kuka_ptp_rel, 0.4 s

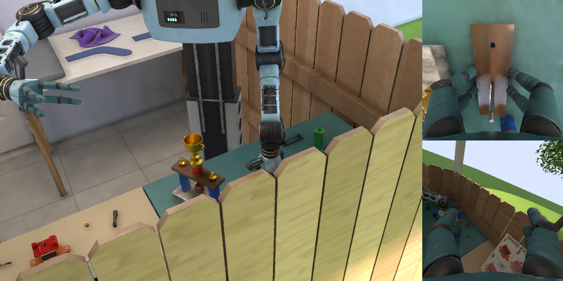R joints 65 64 -73 76 -10 70 153, 542 -227 497, 16 98 -7, 93 -13 35, 112, tips 19 -66 131, 19 66 131, -19 66 131, -19 -66 131. L joints -23 -1 7 97 2 -74 32, 274 273 17, 0 0 -100, -78 -63 0, 50, tips 18 33 130, 19 -34 131, -19 -33 131, -19 33 131. Torso joints 901. Base. Camera 1304 374 1035, -75 -22 -62, -22 97 -8

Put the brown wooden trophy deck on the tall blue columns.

L: PTP_REL {A1 -2.84, A2 0.95, A3 1.95, A4 14.29, A5 1.98, A6 -11.68, A7 -0.94}
L: GRIP(34.9)
L: SET_thumb({thumb_x 0.2, thumb_y 1.2, thumb_z 0.5})
L: SET_index({index_x 0.0, index_y -3.1, index_z 1.0})
L: SET_middle({middle_x 0.0, middle_y -2.7, middle_z 0.5})
L: SET_ring({ring_x 0.0, ring_y 2.7, ring_z 1.0})
